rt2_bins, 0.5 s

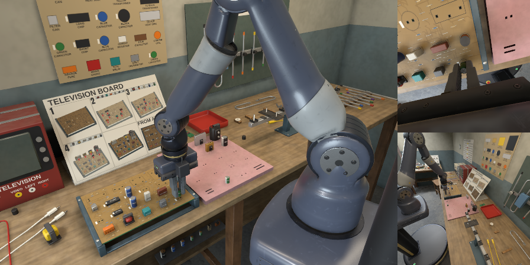R 418 110 50, 0 0 -100, -28 -96 0, 12. Base. Camera -31 540 564, 57 -67 -47, -78 -63 -4

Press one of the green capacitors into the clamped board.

0 128 128 120 128 128 128 254 128 128 128
